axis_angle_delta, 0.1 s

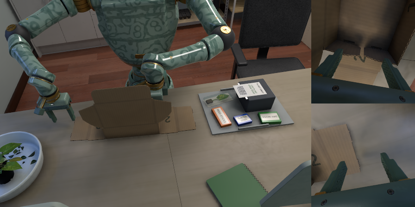R 526 -307 814, 1 0 -100, 6 -100 0, 68. L 507 86 831, 0 -1 -100, -100 -7 0, 79. Base. Camera 1153 146 1510, -70 -7 -71, -1 100 -8

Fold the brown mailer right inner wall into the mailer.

right position: 0.1 0.0 -0.1; rotation: 0.04 1.00 -0.03 0.1
left position: 0.0 0.1 -0.8; rotation: 0.13 0.99 0.00 0.6; gripper: 8.0
base: 0.0 0.0 0.0
